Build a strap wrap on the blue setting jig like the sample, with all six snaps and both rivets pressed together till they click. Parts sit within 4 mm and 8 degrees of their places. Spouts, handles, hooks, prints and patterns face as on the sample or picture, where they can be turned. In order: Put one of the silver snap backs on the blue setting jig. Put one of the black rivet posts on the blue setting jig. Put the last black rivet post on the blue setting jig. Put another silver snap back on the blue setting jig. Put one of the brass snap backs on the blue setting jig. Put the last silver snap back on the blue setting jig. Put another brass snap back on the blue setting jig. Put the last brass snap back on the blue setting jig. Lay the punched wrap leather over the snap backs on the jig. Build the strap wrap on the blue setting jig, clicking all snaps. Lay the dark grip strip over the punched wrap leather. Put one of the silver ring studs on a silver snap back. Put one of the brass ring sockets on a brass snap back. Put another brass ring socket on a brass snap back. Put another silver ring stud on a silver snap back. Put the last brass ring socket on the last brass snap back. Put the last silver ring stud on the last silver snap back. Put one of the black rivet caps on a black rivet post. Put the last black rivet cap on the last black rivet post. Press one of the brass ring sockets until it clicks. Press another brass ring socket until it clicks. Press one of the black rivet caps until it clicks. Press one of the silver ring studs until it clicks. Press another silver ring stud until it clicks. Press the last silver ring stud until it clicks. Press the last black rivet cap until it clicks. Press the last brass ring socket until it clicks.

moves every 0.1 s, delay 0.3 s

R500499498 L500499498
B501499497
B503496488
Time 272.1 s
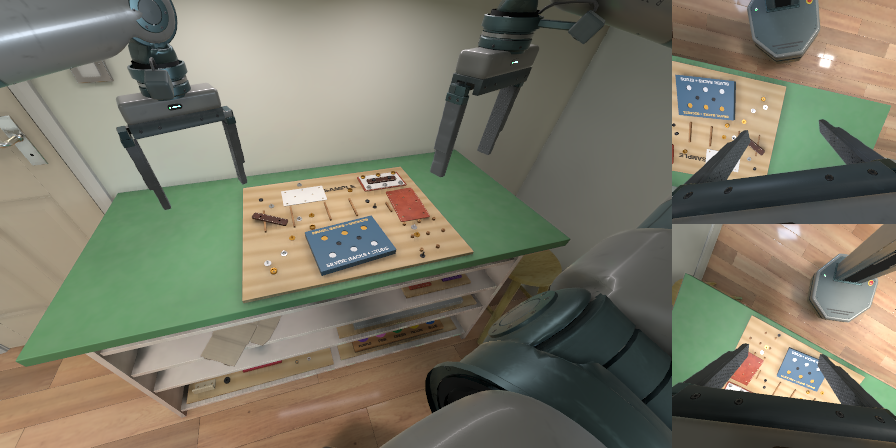C542 R555561358500600500418500443128e627517320 L436573353500600500418500443128e390517282 E465542

B505493475
B508489462
B511486451
B513482442
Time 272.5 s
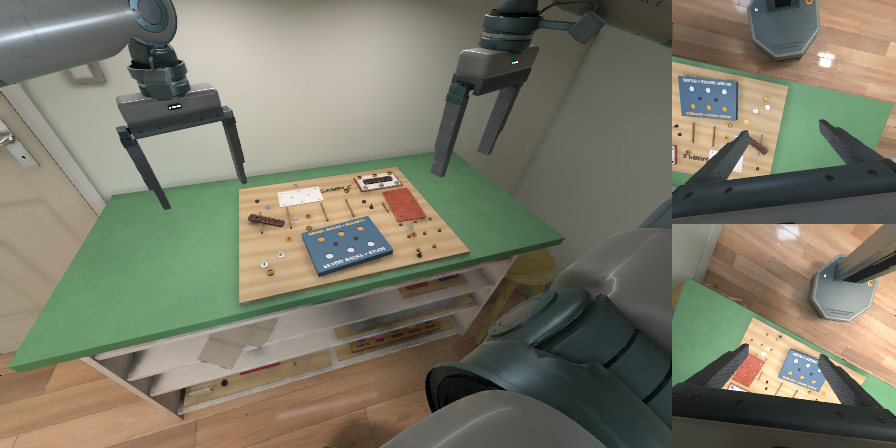C542 R555560358500600500418500443128e627517322 L437573353500600500418500443128e390518281 E465542

B514480435
B514478429
B515478424
B516477422
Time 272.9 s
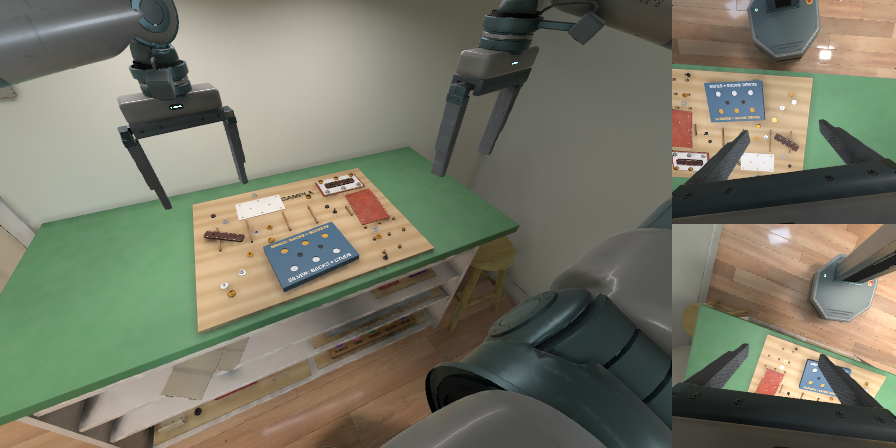C542 R556561358500600500418500443128e625518322 L437573353500600500418500443128e389518278 E465542

B516477422
B515477425
B514479430
B513481437
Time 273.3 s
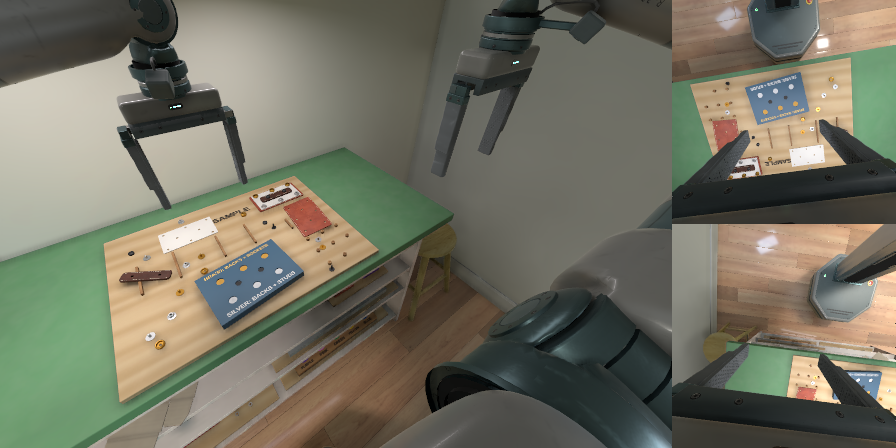C542 R555561358500600500418500443128e624518322 L437573353500600500418500443128e388517277 E465542

B512484445
B510487455
B507491467
B504494479
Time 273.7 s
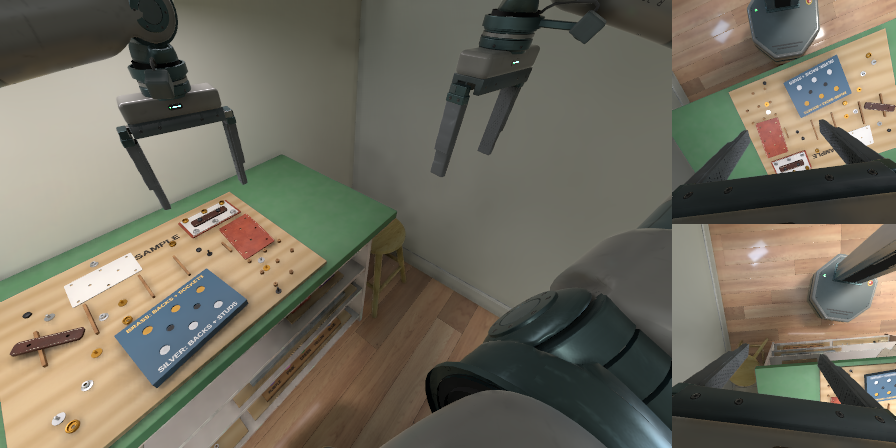C542 R555561358500600500418499443128e625517321 L436573353500600499418500443128e389517278 E465542

hold
hold
hold
hold
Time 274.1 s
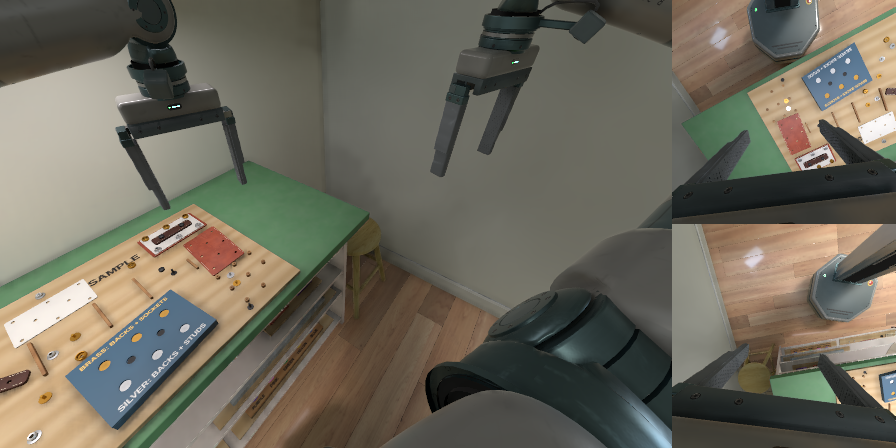C542 R555561358500600500418499443128e626517320 L436573353500600500418500443128e390517281 E465542

hold
hold
hold
hold
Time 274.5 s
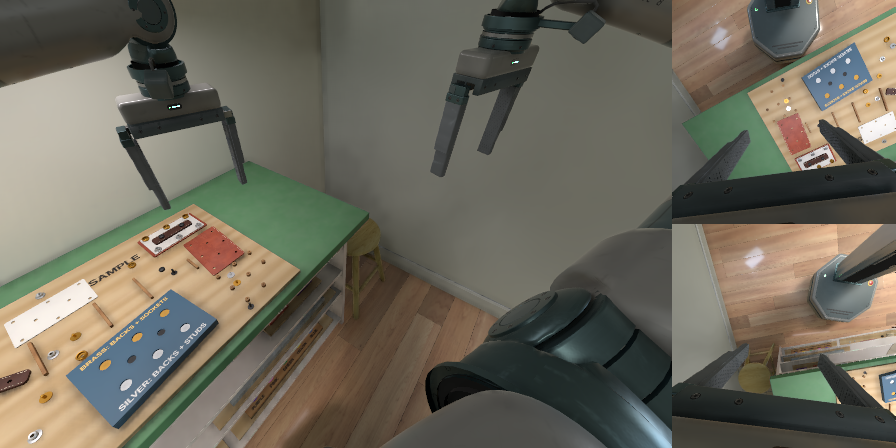C542 R555561358500600500418500443128e627517320 L436573353500600500418500443128e391517282 E465542

hold
E508500
E531502
E564504
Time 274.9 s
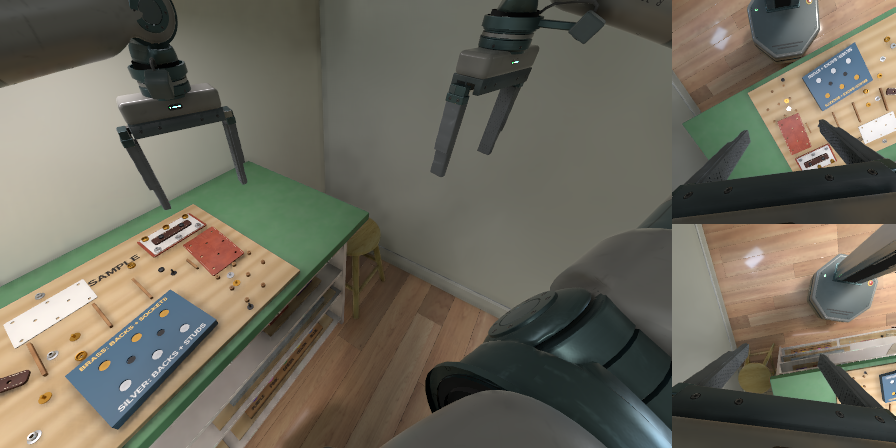C542 R555561358500600500418500443128e627517320 L437573353500600500418500443128e390517282 E465542

E598506
E621507
E629507
E620506
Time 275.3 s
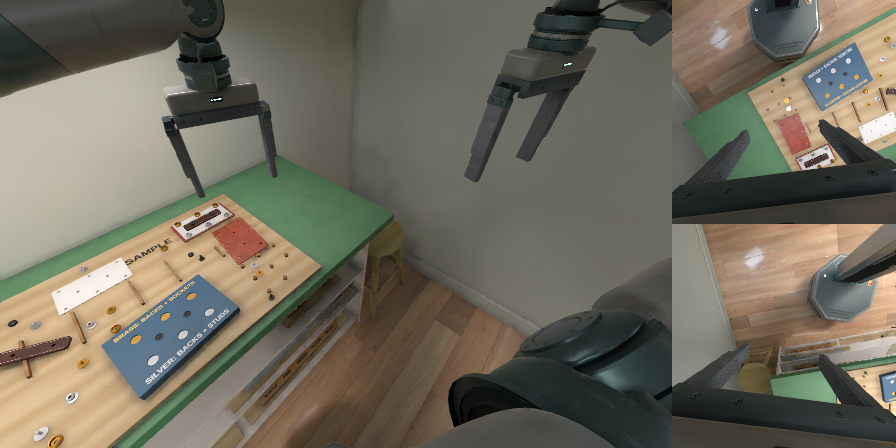C543 R575560348500600500410500456128e640517299 L457573361500600500410500456128e400517298 E474542

E595505
E559503
hold
hold
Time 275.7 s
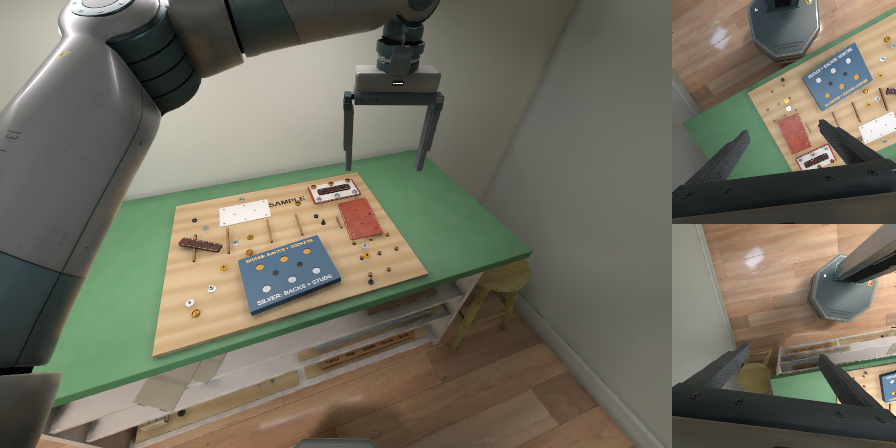C544 R624560292500600500400500508128e656516217 L529572363500600500400500507128e448517337 E504544

hold
hold
hold
hold
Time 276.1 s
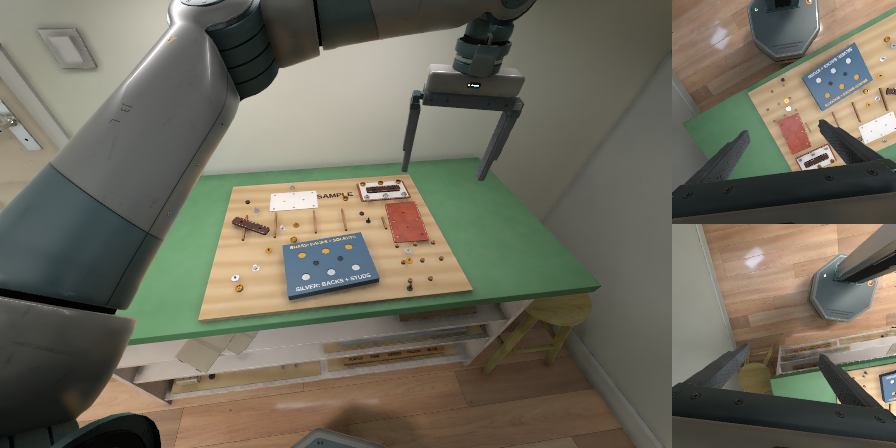C545 R632560273500600500402500522128e653516194 L548572357500600500402500522128e465516343 E512544

L498507499500500500460
L497516500500500500460
L496532501500500500460
L495543501500500499460
L495552501500500499460
L494555501500500500460e495529509
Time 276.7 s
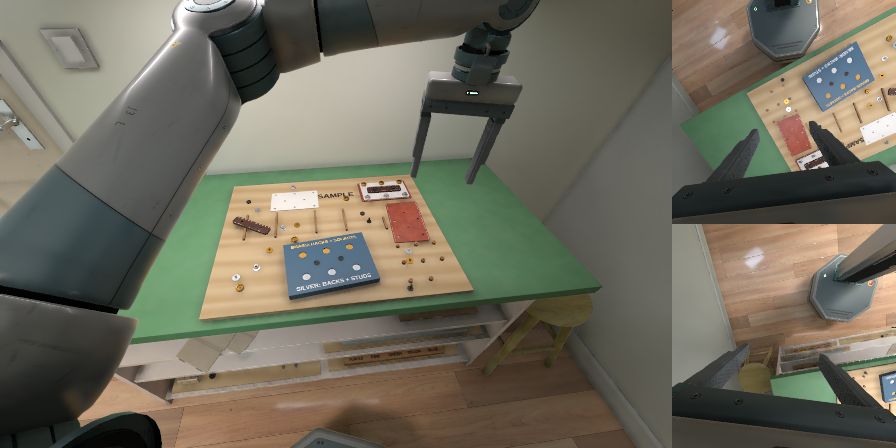C545 R632560273500600500403500522128e652516194 L548576357500600500402500522088e465518344 E512544

L494556501500500500460
L494556501500500500460
L494555501500500500472
L494554501
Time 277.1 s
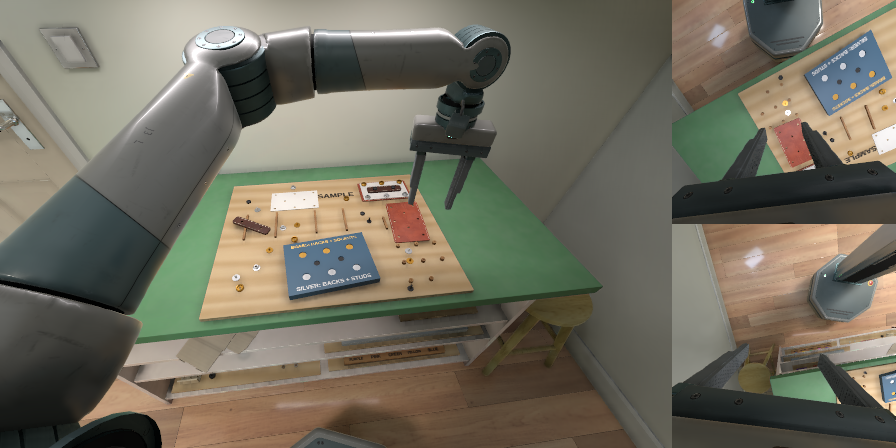C545 R632560273500600500403500522128e653516194 L547595358500600500402500522050e462528348 E512544

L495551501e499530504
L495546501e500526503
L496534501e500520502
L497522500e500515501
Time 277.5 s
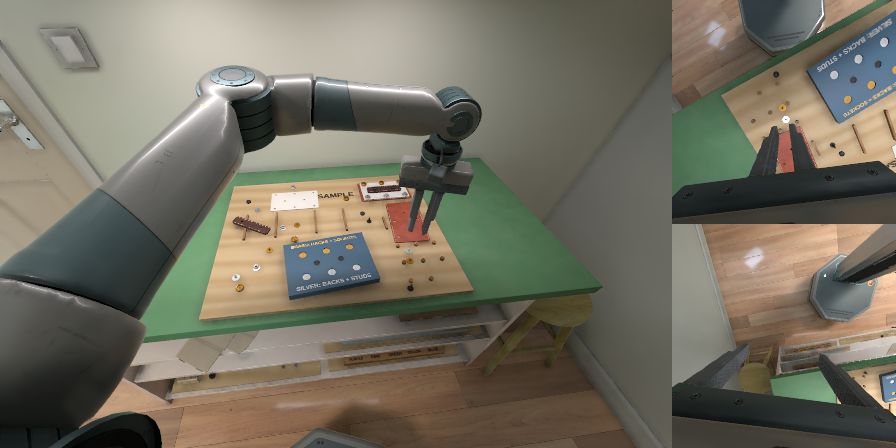C545 R632560273500600500403500522128e653516194 L545615359500600499402500522020e461539350 E512544

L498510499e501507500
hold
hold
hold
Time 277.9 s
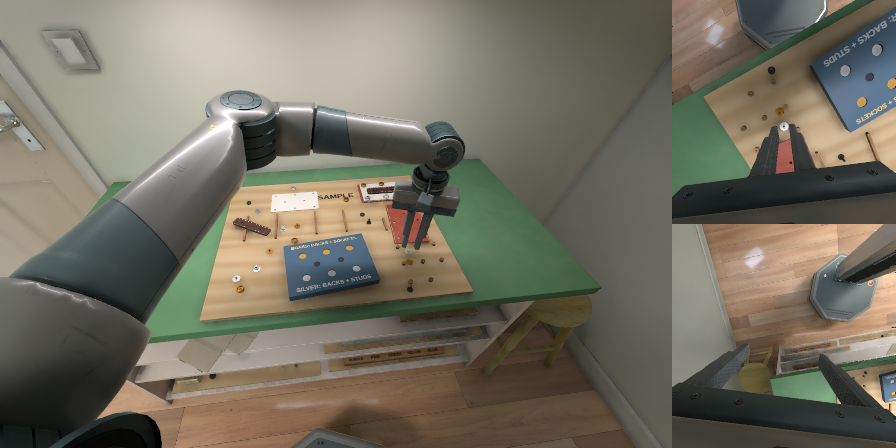C545 R632560273500600500403500522128e653517194 L544628359500600499402500522020e460547351 E512544

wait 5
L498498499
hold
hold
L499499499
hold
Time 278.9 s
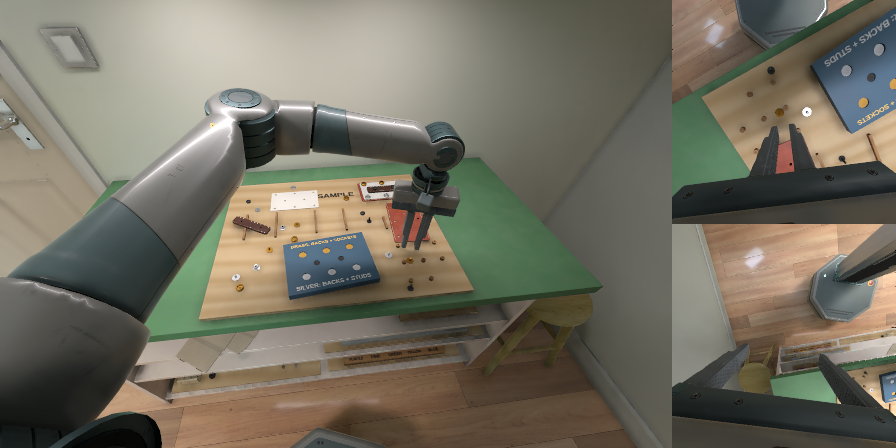C545 R632559273500600500403500522128e652516194 L544627359500600500402500522020e460547351 E512544

R499499499 L496499498
L489499497501500499500
L479499494
L469499492
L467500491
L473501493
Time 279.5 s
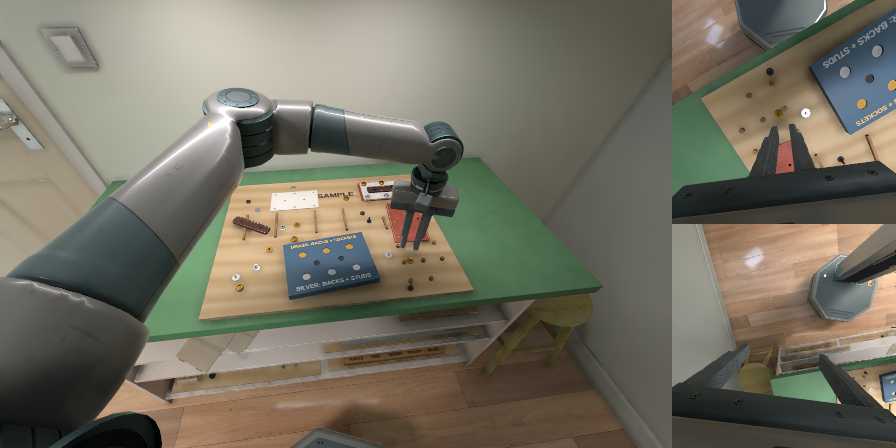C545 R632560273500600500403500522128e652516194 L542627358500600500402500522020e458547351 E512544

L483503495
L492507497
L497510499
L499511499
